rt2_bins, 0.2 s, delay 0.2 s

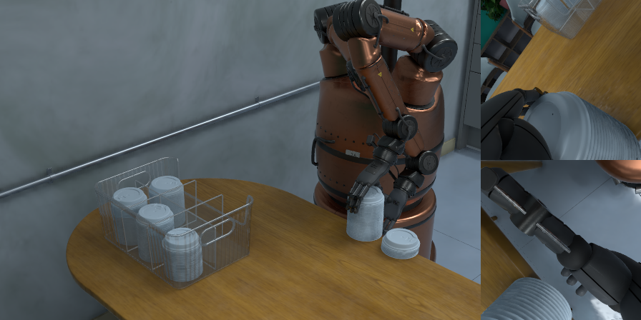R 310 231 614, 100 -1 -8, -8 -5 -100, 55, tips 103 1 27, 20 68 88, 4 71 94, -11 66 89. L 360 239 692, -1 0 -100, -100 2 1, 81, tips 13 24 95, 18 -100 98, 3 -101 98, -11 -102 95. Camera 1686 1253 1615, -59 -67 -44, -74 67 -2

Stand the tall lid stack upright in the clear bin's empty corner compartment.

0 135 129 127 128 128 128 83 128 128 128 128 128 128 128 128 128 128 128 128 127 127 130 128 128 100 0 128 127 128 128 129 129 128 129 128 128 129 129
